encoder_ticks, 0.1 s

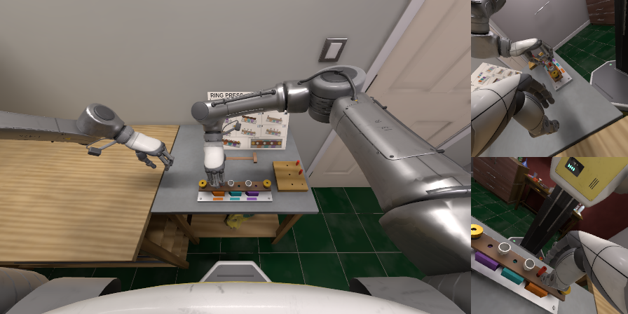R joints 90 21 -87 92 132 -82 -100, 451 57 105, -8 -2 -100, -100 0 8, 22, tips 16 33 134, 25 70 135, 7 73 136, -11 43 71. L joints 90 83 -123 106 -29 38 83, 497 294 122, 0 0 -100, -1 100 0, 35, tips 14 -25 134, 26 -77 135, 7 -76 135, -11 -43 71. Torso joints 717. Base. Head 0 50. Camera 133 3 611, 64 0 -77, 0 -100 0
3068,2291,1060,3091,3550,1113,905,22,16,33,134,25,70,135,7,73,136,-11,43,71,3073,2989,649,3253,1713,2484,2987,35,14,-25,134,26,-77,135,7,-76,135,-11,-43,71,717,0,0,2048,2047,2614

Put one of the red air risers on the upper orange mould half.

3072,2294,1065,3094,3555,1108,909,20,16,32,134,26,69,135,7,70,136,-11,44,71,3073,2989,649,3253,1713,2484,2988,35,14,-25,134,26,-77,136,7,-76,135,-11,-43,70,716,0,0,2048,2047,2614
